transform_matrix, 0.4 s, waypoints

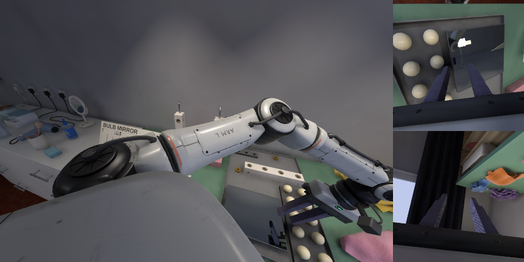R 527 -310 234, 78 -38 -50, 44 90 0, 56. L 490 159 72, -33 32 -89, -64 62 45, 44. Base. Head 65 33. Camera 108 81 568, 35 76 -55, 91 -42 0
right matrix: -0.452 0.436 0.778 0.527 0.216 0.900 -0.380 -0.310 -0.865 -0.004 -0.501 0.234; gripper: 0.056
left matrix: -0.695 -0.641 -0.326 0.490 -0.719 0.619 0.315 0.159 0.000 0.453 -0.891 0.072; gripper: 0.044
base: 0.000 0.000 0.000
head: 1.135 0.577

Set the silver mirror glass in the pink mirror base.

right matrix: -0.452 0.437 0.778 0.527 0.216 0.900 -0.380 -0.310 -0.865 -0.004 -0.501 0.234
left matrix: -0.690 -0.645 -0.329 0.475 -0.724 0.615 0.312 0.172 0.001 0.453 -0.891 0.032; gripper: 0.043
head: 1.133 0.577
